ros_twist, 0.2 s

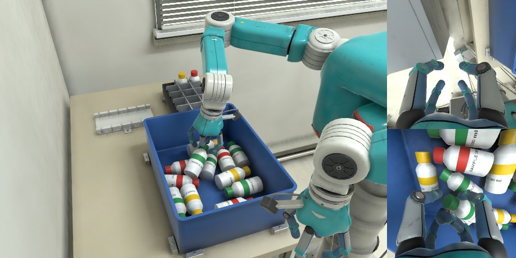R 437 -309 87, 10 -13 -99, 80 60 1, 1, tips 0 -31 123, 24 0 123, 0 -17 79, -25 0 123. L 482 123 201, -1 1 -100, 27 -96 -1, 43, tips 0 28 123, 28 0 123, 0 -28 123, -28 0 123. Base. Camera 818 296 693, -40 -69 -60, -86 50 -1

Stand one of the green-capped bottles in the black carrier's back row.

right_twist: {linear: {x: -0.005, y: 0.000, z: -0.003}, angular: {x: 0.00, y: 0.00, z: 0.00}}
right_gripper: {position: 0.001}
right_thumb: {thumb_x: 0.000, thumb_y: 0.000, thumb_z: 0.000}
right_index: {index_x: 0.000, index_y: 0.000, index_z: 0.000}
right_middle: {middle_x: 0.000, middle_y: 0.000, middle_z: 0.000}
right_ring: {ring_x: 0.000, ring_y: 0.000, ring_z: 0.000}
left_twist: {linear: {x: 0.000, y: 0.000, z: 0.000}, angular: {x: 0.00, y: 0.00, z: 0.00}}
left_gripper: {position: 0.042}
left_thumb: {thumb_x: 0.000, thumb_y: 0.000, thumb_z: 0.000}
left_index: {index_x: 0.000, index_y: 0.000, index_z: 0.000}
left_middle: {middle_x: 0.000, middle_y: 0.000, middle_z: 0.000}
left_ring: {ring_x: 0.000, ring_y: 0.000, ring_z: 0.000}
cmd_vel: {linear: {x: 0.000, y: 0.000}, angular: {z: 0.00}}
